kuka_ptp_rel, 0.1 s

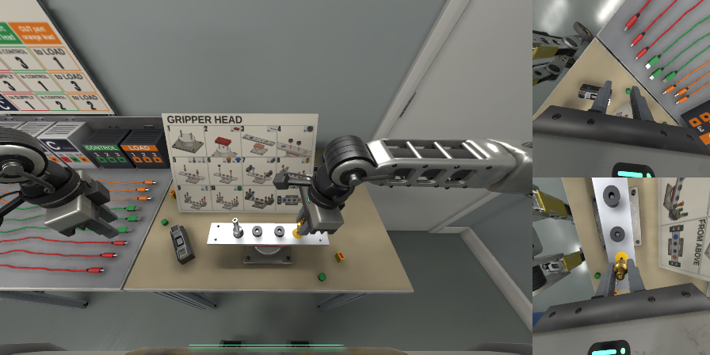R joints 76 42 -91 129 -103 78 -8, 311 -87 969, -1 17 -99, 100 7 0, 21. L joints 89 90 -99 130 -97 82 163, 301 350 990, 0 0 -100, 84 54 0, 34. Torso joints 489. Base. Head 0 49. Camera 118 0 1360, 66 0 -75, 0 -100 0

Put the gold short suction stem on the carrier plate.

R: PTP_REL {A1 -0.34, A2 -0.26, A3 -0.25, A4 -0.26, A5 -0.49, A6 -0.22, A7 0.05}
R: GRIP(0.0)
